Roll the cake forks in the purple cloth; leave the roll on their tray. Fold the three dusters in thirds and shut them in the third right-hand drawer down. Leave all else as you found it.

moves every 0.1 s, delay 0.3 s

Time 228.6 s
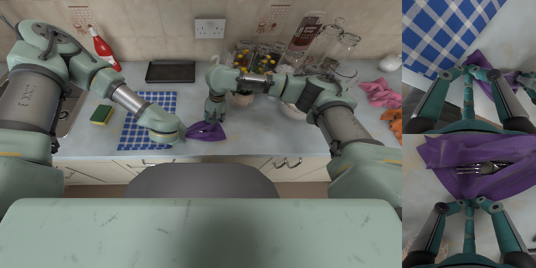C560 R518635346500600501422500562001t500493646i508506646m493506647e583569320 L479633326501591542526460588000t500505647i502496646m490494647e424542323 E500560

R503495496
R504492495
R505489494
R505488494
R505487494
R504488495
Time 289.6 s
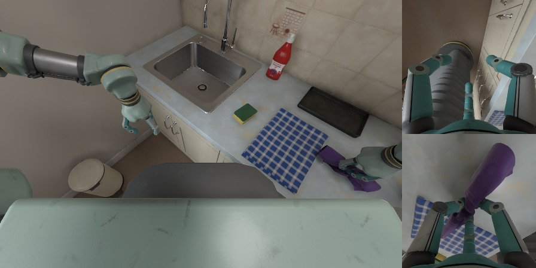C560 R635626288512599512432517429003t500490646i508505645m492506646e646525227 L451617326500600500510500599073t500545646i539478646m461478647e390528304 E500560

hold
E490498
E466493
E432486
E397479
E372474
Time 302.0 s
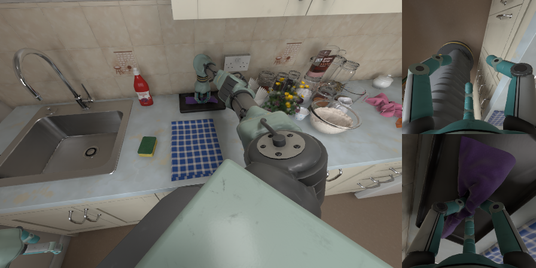C550 R505637431499599510512510401003t500490646i508505645m492506645e533572360 L397620248500600500430500572073t500545646i539478646m461478647e376532187 E450550

hold
R500498496
hold
Rt500514492i484490489m516490489
Rt500505496i493495494m507495494
Rt500490499i508504499m492503499
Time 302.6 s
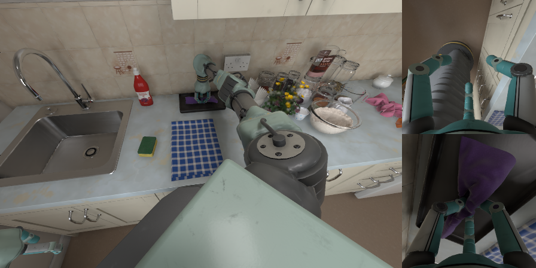C550 R504637431499599510512511401003t500490646i508505645m492506645e534572360 L397620248500600500430500572073t500545646i539478646m461478647e376532187 E450550

Rt500481500i518510501m483509501
Rt500480501i520511502m481510502
Rt500486501i513508502
Rt500493501i505503501m494503501
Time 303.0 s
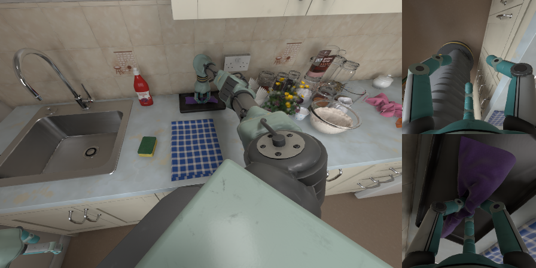C550 R504637431499599510512510401010t500485645i510506644m490506644e534572360 L397620248500600500430500572073t500545646i539478646m461478647e376532187 E450550

hold
Rt500500499i498499500m502499500
Rt500507498i491495497m510495497
R501497498t500513496i485491494m516491494
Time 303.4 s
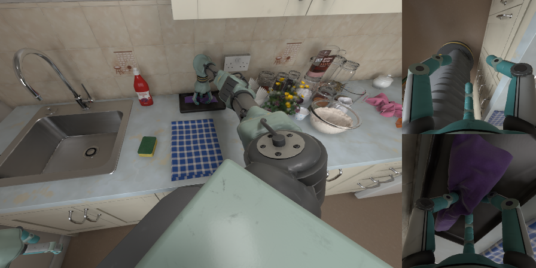C550 R504637431499599510512510401046t500468646i526515646m473515646e534572360 L397620248500600500430500572073t500545646i539478646m461478647e376532187 E450550

Rt500514496i484491493m516491493
Rt500496502i508504502m492504502
R500497497t500490504i513507505m487507505
Rt500489504
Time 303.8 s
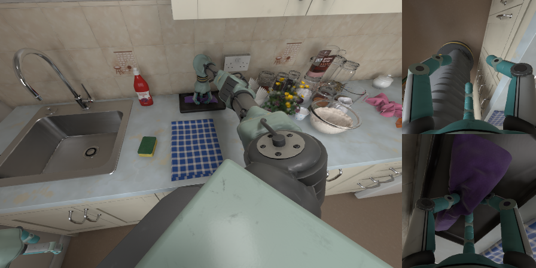C550 R505637431499599510512510401018t500479643i513508642m487508642e534572360 L397620248500600500430500572073t500545646i539478646m461478647e376532187 E450550

Rt500496501
hold
hold
hold
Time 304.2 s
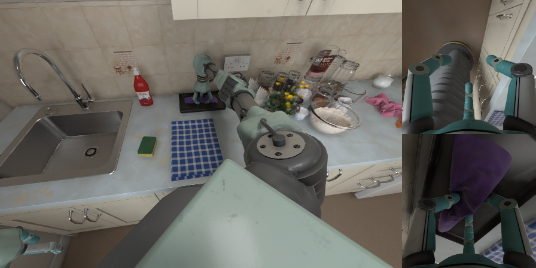C550 R504637431499599510512510401042t500469647i525514646m475514646e534572360 L397620248500600500430500572073t500545646i539478646m461478647e376532187 E450550

hold
R501496498t500496500i504503500m495503500
R501493498t500492500i508505500m492505500
R500490498
R500487498
R500486497t500498500
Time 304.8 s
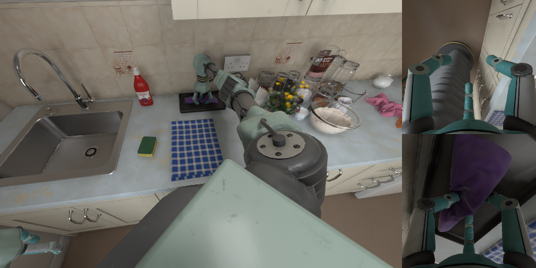C550 R505637431499599510512510401049t500467647i528516647m472516647e534572360 L397620248500600500430500572073t500545646i539478646m461478647e376532187 E450550

R500485497502500500500
R501485497503500500500
R501485497504500500500
R501485497504500501500
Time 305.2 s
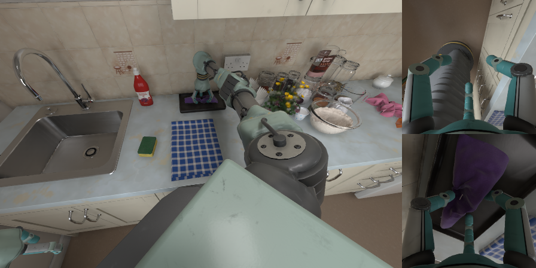C550 R504633431499599511512511401062t500461647i534519647m467519647e535570360 L397620248500600500430500572073t500545646i539478646m461478647e376532187 E450550

R501486497504500501500
R501486497504500501500
R500486497504500500500
R500487497504500500500e508494501
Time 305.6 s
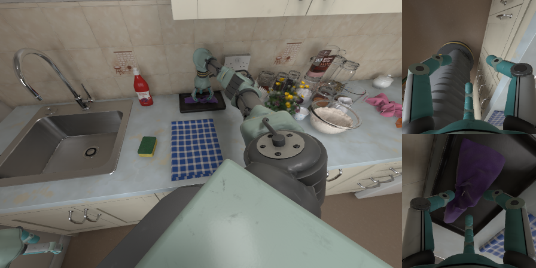C550 R505628431498599516512516402062t500461647i534520647m466519647e541570360 L397620248500600500430500572073t500545646i539478646m461478647e376532187 E450550

R500490497e505495500
hold
hold
hold
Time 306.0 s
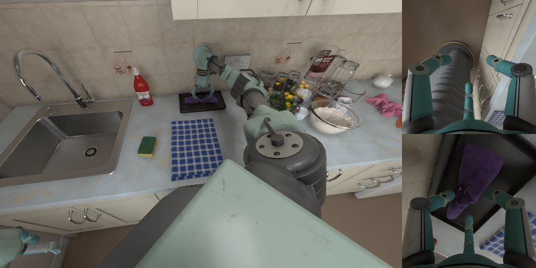C550 R505624431498598520512520403062t500461647i534520647m466519647e545569360 L397620248500600500430500572073t500545646i539478646m461478647e376532187 E450550

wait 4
R500498499
hold
hold
hold
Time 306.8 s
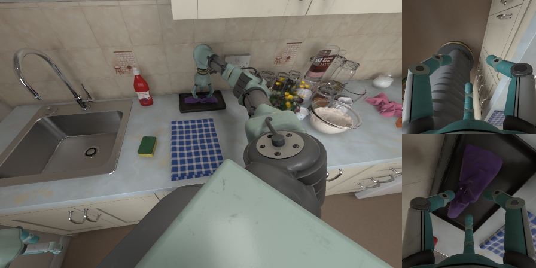C550 R505624431498598520512520403062t500461647i534520647m466519647e546568360 L397620248500600500430500572073t500545646i539478646m461478647e376532187 E450550

hold
R503497493501501501500
R506495488501502501500
R510493481501503501500
R513491477500504501500
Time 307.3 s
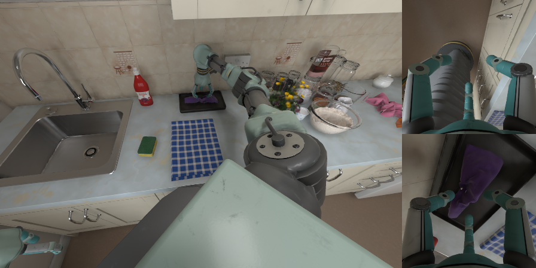C550 R504624431498598520512520403062t500461647i534520647m466519647e546568360 L397620248500600500430500572073t500545646i539478646m461478647e376532187 E450550

R515490473500505501500
R515490472500505501500
R515490472500505501500
R515490473499505501500
